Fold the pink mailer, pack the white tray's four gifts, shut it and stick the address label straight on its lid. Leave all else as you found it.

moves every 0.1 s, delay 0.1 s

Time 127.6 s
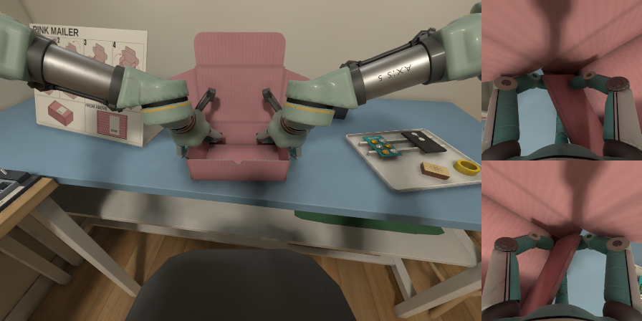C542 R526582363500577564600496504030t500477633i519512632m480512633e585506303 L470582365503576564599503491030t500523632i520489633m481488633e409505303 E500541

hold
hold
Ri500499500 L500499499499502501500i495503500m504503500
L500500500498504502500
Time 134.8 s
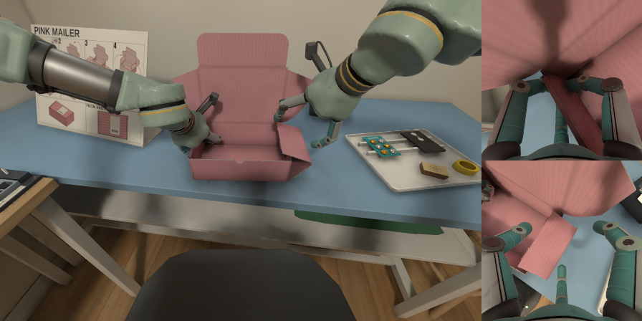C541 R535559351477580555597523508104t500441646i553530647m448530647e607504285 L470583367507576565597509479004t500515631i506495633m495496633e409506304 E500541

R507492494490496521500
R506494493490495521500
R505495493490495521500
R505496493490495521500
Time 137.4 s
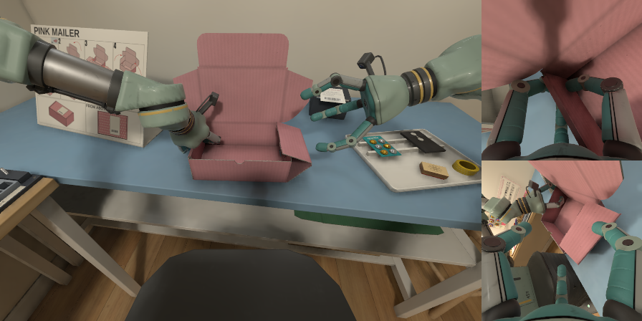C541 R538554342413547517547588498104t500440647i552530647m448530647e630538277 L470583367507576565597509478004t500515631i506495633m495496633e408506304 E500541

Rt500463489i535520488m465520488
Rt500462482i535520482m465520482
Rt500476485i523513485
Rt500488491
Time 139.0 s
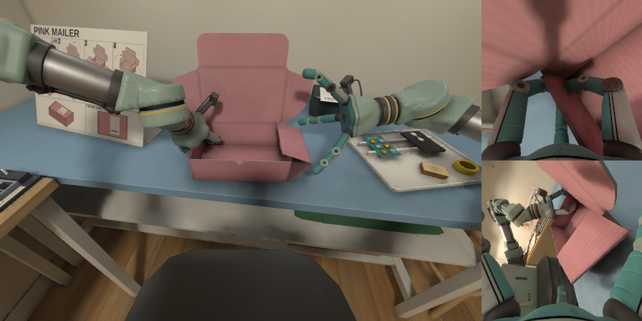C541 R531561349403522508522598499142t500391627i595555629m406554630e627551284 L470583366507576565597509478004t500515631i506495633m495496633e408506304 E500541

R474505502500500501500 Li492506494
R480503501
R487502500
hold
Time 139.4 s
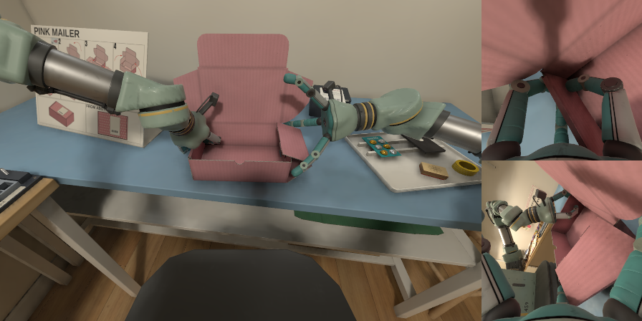C541 R523563349402520507520598499142t500391627i595555629m406554630e624553290 L470583366507576565597509478004t500515631i506495633m495496633e408506304 E500541

hold
hold
R499499500t500504503i496498503m504498503
R497499500t500512510i489494508m511494508
Ri489494508m511494508
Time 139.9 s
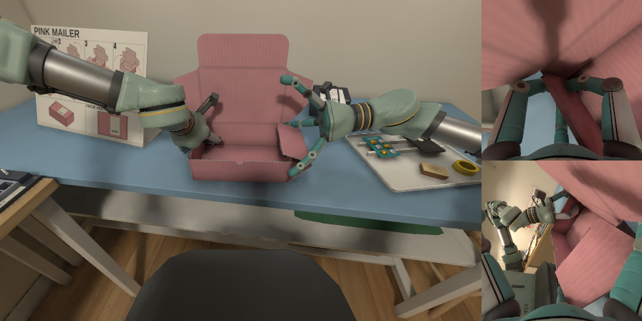C541 R522563349402520507520598499142t500393629i593553631m408553631e623553290 L470583366507576565597509478004t500515631i506495633m495496633e408506304 E500541

R497499500t500513510i490494508m510494508
Rt500512508i491495506m498501498
Rt500502500i494497503m502500500
Rt500507502i483491508m513493507
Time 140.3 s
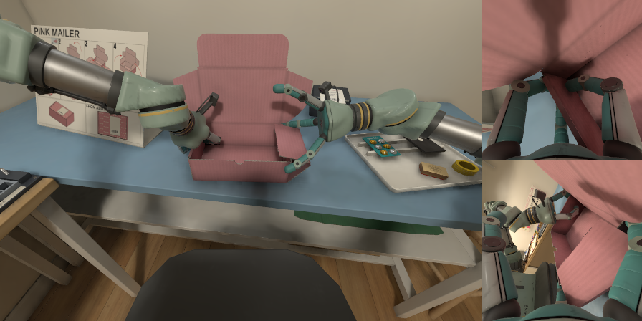C541 R521563350402520508520598499142t500409641i585548637m412550635e623553291 L470583366507576565597509478004t500515631i506495633m495496633e408506304 E500541

Rt500516505i469483512m528485513
Rt500525508i459477512m538479514
Rt500520505i461479509m536482511
R496499499t500522505i455477509m543481510
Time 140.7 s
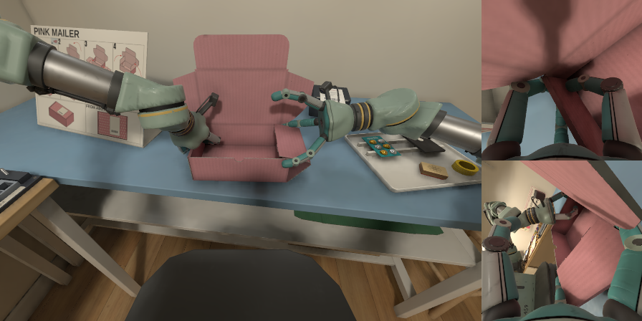C541 R522563350402521508521598499142t500429647i575538643m421539641e623553290 L470583366507575565597509478004t500515631i506495633m495496633e408506304 E500541

Rt500482496i502505501m503505503
Rt500475495i502510500m502508503
Rt500477494i501511500m503509503
Ri498506501m506504503
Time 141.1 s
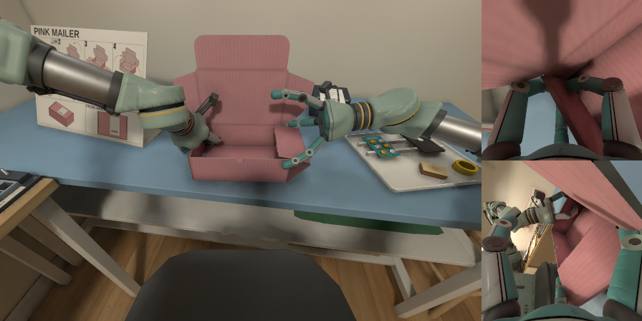C541 R521563350403521508521598499142t500416645i580544642m418544641e623553290 L470583366507575565597509478004t500515631i506495633m495496633e408506304 E500541

Ri494502502m510502504
Ri491500504m512500505
Ri490499504m512500505
Ri490498504m513500505
Ri489498505m513499505
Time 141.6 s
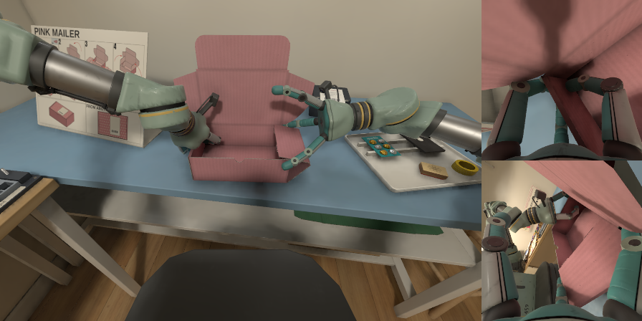C541 R521563349402521507521598499142t500412643i581546641m419546641e623553291 L470583367507575565597509479004t500515631i506495633m495496633e408506304 E500541

Ri488498505m514499505
Ri488497506m514499506
Ri487497506m515499506 Lt500493496i487509489m512508490
Ri486497506m516499506 Lt500488492i480513481m519512482
Ri485496506m517498506 Lt500485489i477515476m522514477
Lt500484489
Ri484496507m517498507
Rm518498507 Lm523514476
Ri483496507
Rm519498507
Ri482496508m520498508
Ri481496508m521498508
Rt500494496i486499505m516500505
Rt500486490i496504499m506505499
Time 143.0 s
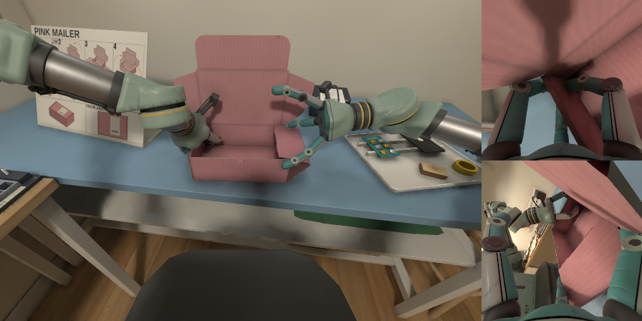C541 R521563350402521508521598498142t500412643i579545642m421545642e623553291 L470583367507575565597509479003t500515632i505495633m495496633e408506304 E500541

Rt500483487i503508496m499510496
Ri505509494m496511494
Ri506508494m494509494
Ri507506494m494507494
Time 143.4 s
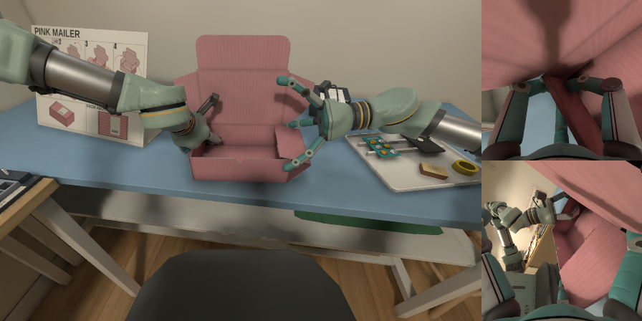C541 R521562349402520508520598499142t500395630i584552637m417552637e623553291 L471583367507575565597509479003t500515632i505495633m495496633e409506304 E500541

Ri506504494m495506494
Ri505503496m496504496
Ri504499498m497503497
Ri503498499m497502497
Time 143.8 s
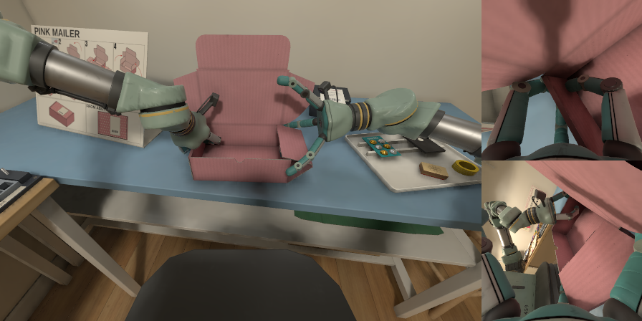C541 R521563349402520507520598499142t500394630i590557631m411558631e623553291 L470583366507575565597509479003t500515632i505495633m495496633e409506304 E500541

Ri501497500m498501498
Rm497500498
R501499500m497500498
R507498499i501500499m497499498
R515496498m497498499
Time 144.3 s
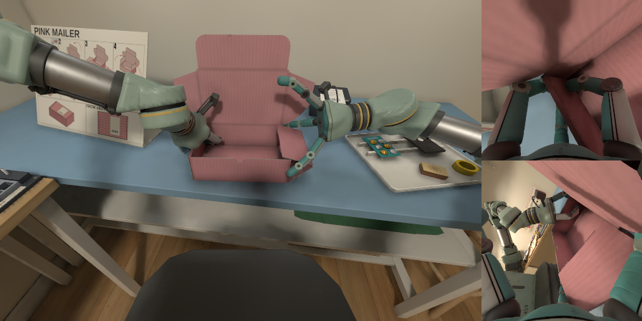C541 R521563349402520507520598499142t500394630i591553632m409557630e623553291 L470583366507575565597509479003t500515632i505495633m495496633e409506304 E500541

R525494497m497497499
R532493497m499498500
R539491496
R543491495500501499500
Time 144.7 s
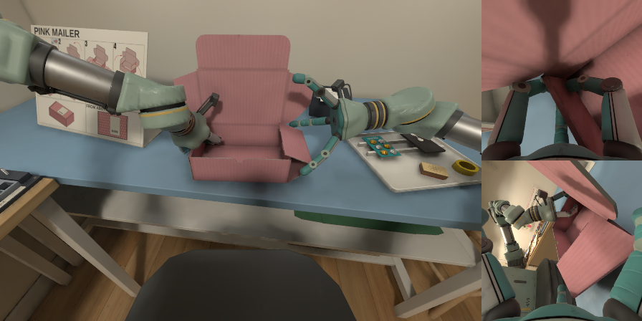C541 R529561349402520508520598499142t500394630i591552632m408554631e626553287 L470583366507575565597509479003t500515632i505495633m495496633e409506304 E500541

R541491492503501494500
R535493489505502489500
R525495486508502484500
R517497486508502483500e509482481
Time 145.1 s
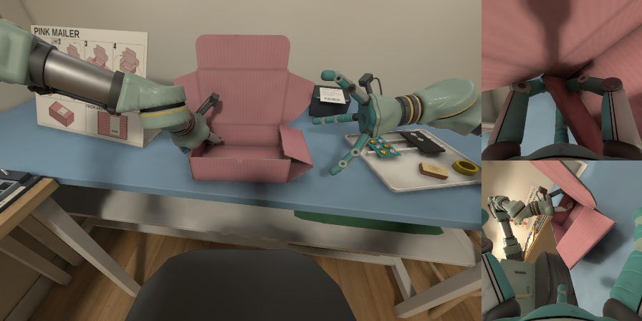C541 R543559346404527510527596502142t500394630i591552632m408553631e631552279 L470583366507575565597509479003t500515632i505495633m495496633e408506304 E500541

R510499490506501487500e505485488
R504499495
hold
hold
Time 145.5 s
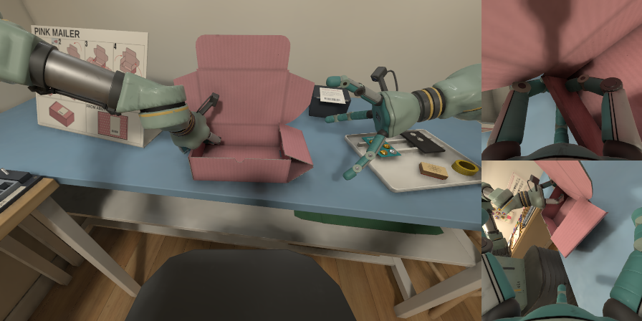C541 R547559343409539514540591508142t500394630i591552632m408553631e633547274 L470583366507575565597509479003t500515632i505495633m495496633e408506304 E500541

hold
hold
hold
R498499499
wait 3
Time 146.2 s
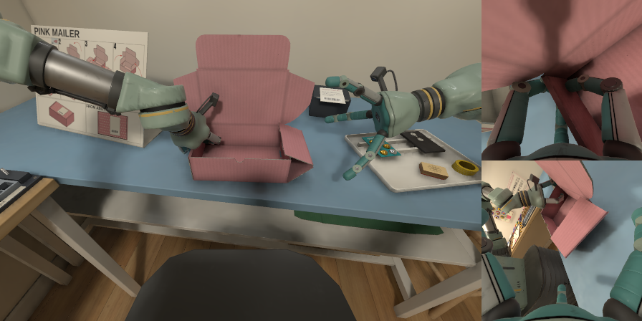C541 R546559343409539513540591508142t500394630i591552632m408553631e633546274 L470583366507575565597509479003t500515632i505495633m495496633e408506304 E500541

hold
Rt500504503i499499502m503498503
Rt500511509i492495507m509494508
Rt500518514i484491512m516490513
Rt500519513i482490512m518490512
Rt500514508i487493508m513493508
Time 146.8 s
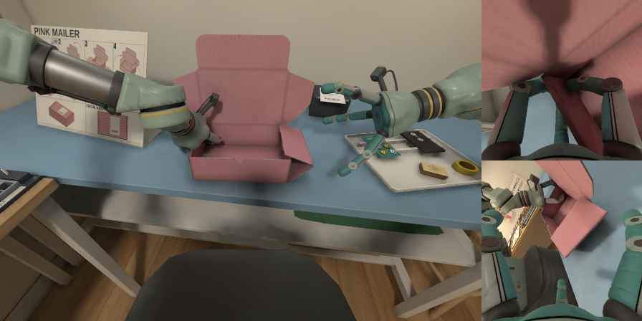C541 R546559343409539513540591508142t500408641i581547640m419547641e633546274 L470583366507575565597509479003t500515632i505495633m495496633e408506304 E500541

Lm522514476
Li478515476
Li479515476m521514476
Rt500504500i495497501m505497501
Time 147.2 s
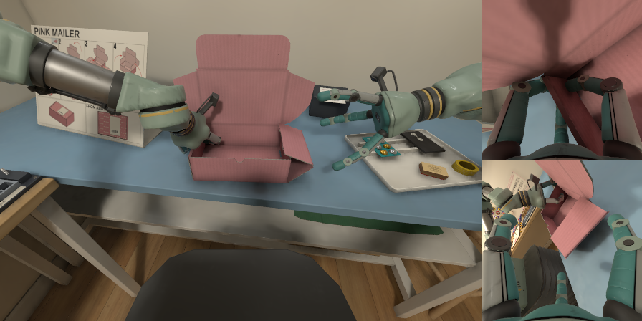C541 R546559343409539513540591508142t500419647i571541646m428541646e633546274 L470583366507575565597509479003t500515632i505495633m495496633e408506304 E500541

R500502501502501497500t500511500i489493501m511493501 Li478515476
R502505503504501493500t500511500i489494500m511494500 Lm522514476
R503508504506501490500t500509500i491495500m509495500
R503509505506501489500t500506500i491495500m509495500
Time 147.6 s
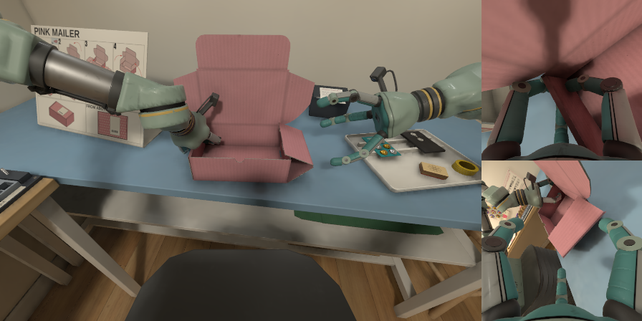C541 R547560343411542515544589510123t500430647i560535647m440535647e633546274 L470583366507575565597509479003t500515632i505495633m495496633e408506304 E500541

R502510504506502489500t500505500i491494500m509494500 Li477515476
R503510505506502490500t500505500i491495500m509495500
R503509504506502490500t500507500i491495500m509495500
R503510505506501490500t500508500i490495500m510495500
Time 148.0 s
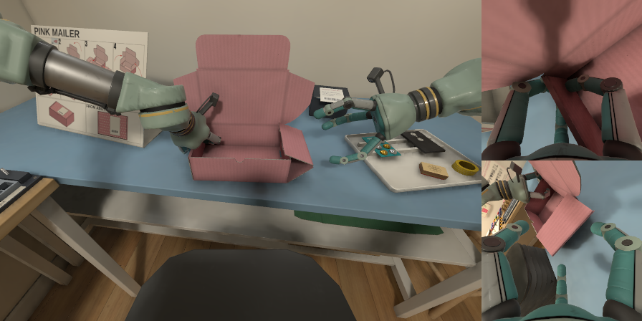C541 R548564345417552520555582515102t500437647i550529647m450529647e633544274 L470583366507575565597509479003t500515632i505495633m495496633e408506304 E500541

R501510504505501489500t500508500i490494500m510495500
R500510504505501489500t500508500i490494496m510494496
R498510504505502490500t500508499i490494491m510494491
R497510503504502491500t500508500
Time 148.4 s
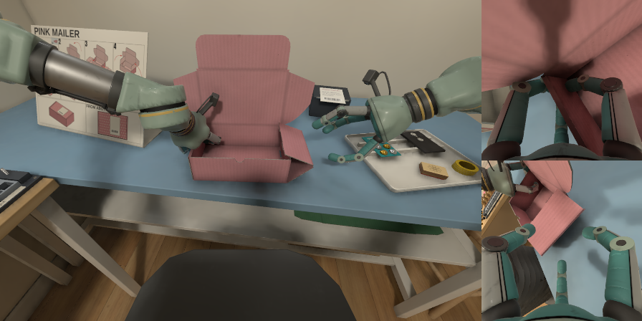C541 R549568347424560524564574519076t500447647i537521645m463522645e632543274 L470583366507575565597509479003t500515632i505495633m495496633e408506304 E500541

R494509503503501493500t500511496i496498494m504497494
R492508502502501494500t500512492i498499497
R489507501t500510494i496498498m504498498
R489506500501501497500t500509500i489493495m512493495
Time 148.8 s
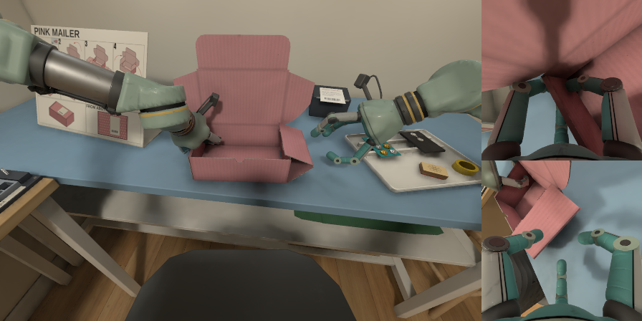C541 R548572348429565528570568520057t500462641i530518637m469518637e631541275 L470583366507575565597509479003t500515632i505495633m495496633e408506304 E500541

R492504500t500500499i501500500m500501500
R495502500t500502498i500499500m501500500
Rt500498497i506503502m494503502
Rt500499497i503502501m496502501
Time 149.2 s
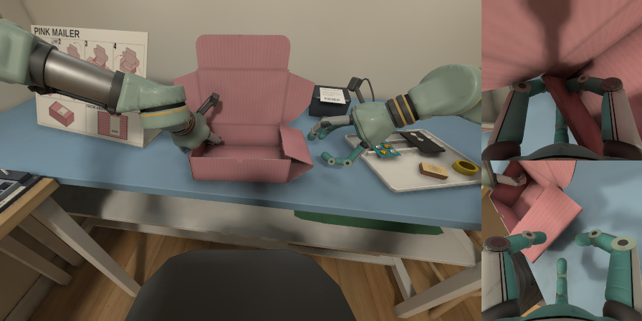C541 R545573348431566529572566520049t500466639i527515636m473516636e631541277 L470583366507575565597509479003t500515632i505495633m495496633e409506304 E500541

Rt500499498
hold
hold
R485500500
R471500501e488492517
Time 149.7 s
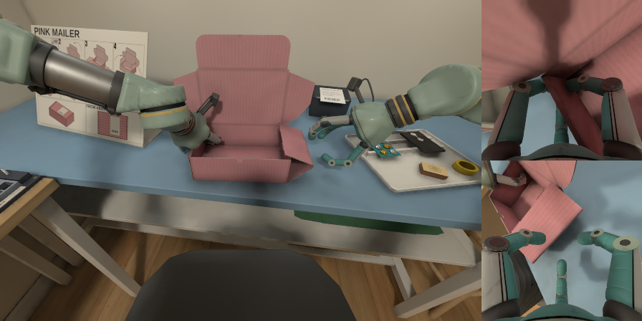C541 R545573348431566529572567520054t500465637i530517637m469518637e631541277 L470583366507575565597509479003t500515632i505495633m495496633e409506304 E500541

R458498501500500499500e481486525
R455495502499501498500e477483528
R459493502500503493500e473473527
R465493501500504488500
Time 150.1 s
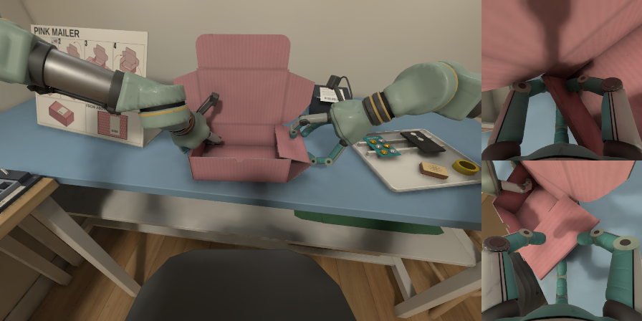C541 R533572349432567529573566520054t500465637i530515635m469518637e626537283 L470583366507575565597509479003t500515632i505495633m495496633e408506304 E500541

R474497500500506483500i500504502
R483500500500508480500i501505502m500497500
R491502501500509479500
R495503502501510478500i501506502m500495500
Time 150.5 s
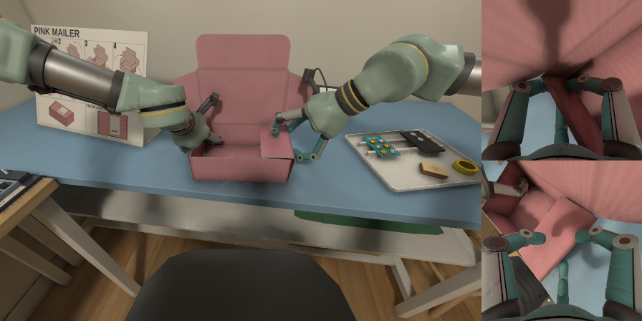C541 R526571349448578533585550515055t500465637i532512636m470521636e616525291 L471583367507575565597509479003t500515632i505495633m495496633e409506304 E500541

R497503503501510478500i500507502m500494500
R497504504502510478500i500508502
R498505505502510478500i501509502m500493500
R498506507503511479500i501510502
